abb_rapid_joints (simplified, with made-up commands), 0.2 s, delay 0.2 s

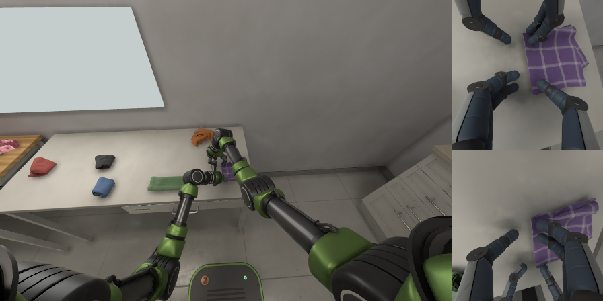R joints -19 44 47 28 -83 106, 677 10 830, 0 -20 -98, 2 -98 20, 29, tips 0 -24 145, 12 22 147, -12 22 147. L joints -14 5 98 48 -69 78, 589 5 833, 55 -22 -81, -19 -97 13, 28, tips 0 23 146, 12 -22 147, -12 -22 147. Torso joints 597. Base. Head -3 49. Camera 113 -3 1600, 66 -3 -75, -5 -100 0
T_ROB_R: MoveAbsJ [-18.9,43.9,47.2,27.6,-82.9,106.2], v10, fine, tool0;
T_ROB_R: g_MoveTo 28.7;
T_ROB_R: Set_thumb [0.0,-23.5,145.3];
T_ROB_R: Set_index [11.5,22.1,146.5];
T_ROB_R: Set_middle [-11.5,22.4,146.7];
T_ROB_L: MoveAbsJ [-14.0,4.6,98.0,47.9,-69.5,77.8], v10, fine, tool0;
T_ROB_L: g_MoveTo 28.2;
T_ROB_L: Set_thumb [0.0,23.5,145.8];
T_ROB_L: Set_index [11.5,-21.8,146.5];
T_ROB_L: Set_middle [-11.5,-21.9,146.7];
Set_torso [596.9];
Set_base [0.0,0.0,0.0];
Set_head [-2.8,48.7];

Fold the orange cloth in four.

T_ROB_R: MoveAbsJ [-17.8,42.4,54.9,31.9,-86.7,108.3], v200, fine, tool0;
T_ROB_R: Set_index [11.5,23.2,146.4];
T_ROB_R: Set_middle [-11.5,22.9,146.6];
T_ROB_L: MoveAbsJ [-13.0,5.8,102.9,44.7,-75.3,84.0], v100, fine, tool0;
T_ROB_L: g_MoveTo 28.6;
T_ROB_L: Set_thumb [0.0,23.4,145.8];
T_ROB_L: Set_index [11.5,-21.7,146.5];
T_ROB_L: Set_middle [-11.5,-21.8,146.6];
Set_base [-0.1,0.2,0.0];
Set_head [-2.9,48.8];
